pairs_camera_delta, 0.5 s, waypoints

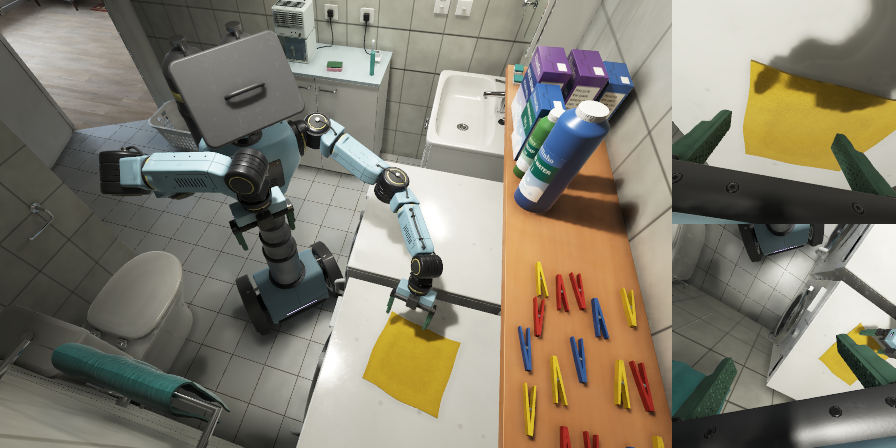R -162 25 804, 3 59 81, 88 -39 25, 110. L 226 296 1071, -16 84 52, 89 35 -29, 110. Camera 1975, -3 -59 -81

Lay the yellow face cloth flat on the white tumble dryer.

R: position x=+0 y=+6 z=+8 | L: position x=+0 y=+7 z=+9
